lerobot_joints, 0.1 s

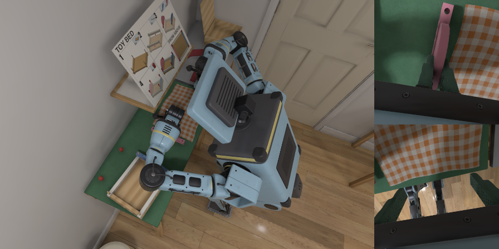R joints 152 44 -84 121 118 -100 81, 398 -170 966, 0 0 -100, 0 -100 0, 110. L joints 137 26 -90 114 89 -90 88, 480 64 858, 21 0 -98, -1 -100 0, 12. Torso joints 258. Base. Camera 206 596 1965, 15 -48 -86, -91 -40 6
{"right_j1.pos": 151.5, "right_j2.pos": 43.9, "right_j3.pos": -84.3, "right_j4.pos": 121.1, "right_j5.pos": 118.1, "right_j6.pos": -99.8, "right_j7.pos": 80.7, "right_grip.pos": 100, "left_j1.pos": 136.7, "left_j2.pos": 26.0, "left_j3.pos": -89.6, "left_j4.pos": 113.9, "left_j5.pos": 88.7, "left_j6.pos": -90.2, "left_j7.pos": 87.5, "left_grip.pos": 11, "t1.pos": 257.5, "forward.pos": 0.0, "left.pos": 0.0, "turn_left.pos": 0.0}

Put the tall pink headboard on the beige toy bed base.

{"right_j1.pos": 151.5, "right_j2.pos": 43.9, "right_j3.pos": -84.3, "right_j4.pos": 121.2, "right_j5.pos": 118.1, "right_j6.pos": -99.8, "right_j7.pos": 80.7, "right_grip.pos": 100, "left_j1.pos": 138.6, "left_j2.pos": 33.2, "left_j3.pos": -87.0, "left_j4.pos": 116.3, "left_j5.pos": 91.8, "left_j6.pos": -92.5, "left_j7.pos": 81.9, "left_grip.pos": 0, "t1.pos": 257.6, "forward.pos": -0.1, "left.pos": 0.0, "turn_left.pos": 0.0}
